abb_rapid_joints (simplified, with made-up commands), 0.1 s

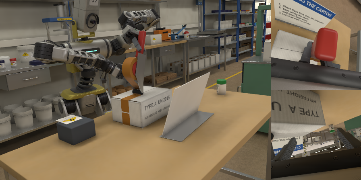R joints 100 24 -108 124 -144 38 71, 389 98 167, 40 72 -57, -87 49 0, 110. L joints 131 31 -106 106 -97 70 101, 515 78 341, 69 -7 -72, 25 -91 34, 22. Torso joints 351. Base. Camera 1532 -648 455, -81 54 -24, 57 82 -7
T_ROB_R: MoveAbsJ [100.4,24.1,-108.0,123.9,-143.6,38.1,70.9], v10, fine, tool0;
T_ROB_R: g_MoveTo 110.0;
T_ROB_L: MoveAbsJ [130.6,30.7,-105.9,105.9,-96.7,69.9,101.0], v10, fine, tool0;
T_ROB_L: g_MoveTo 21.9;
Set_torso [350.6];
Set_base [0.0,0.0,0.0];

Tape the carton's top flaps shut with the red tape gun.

T_ROB_R: MoveAbsJ [100.2,24.4,-107.7,125.0,-143.8,38.9,71.2], v60, fine, tool0;
T_ROB_L: MoveAbsJ [130.4,37.4,-105.9,110.7,-97.9,68.1,101.0], v300, fine, tool0;
T_ROB_L: g_MoveTo 1.2;
Set_base [0.1,0.1,0.0];
